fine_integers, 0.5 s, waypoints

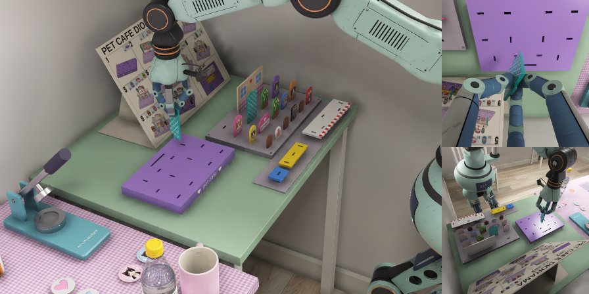R 631 37 155, 0 0 -100, 64 77 0, 0, tips 0 -9 146, 5 5 145, -5 5 145. Base. Camera 16 1254 981, 31 -76 -57, -93 -35 -4
63111,3674,15458,10627,29560,-69,0,0,-944,14572,502,451,14542,-541,464,14487,0,0,0

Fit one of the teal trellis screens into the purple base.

66125,13671,14238,2954,31193,-103,2164,0,1274,13157,-1990,-1151,12345,1846,-1042,12399,2,-2,0
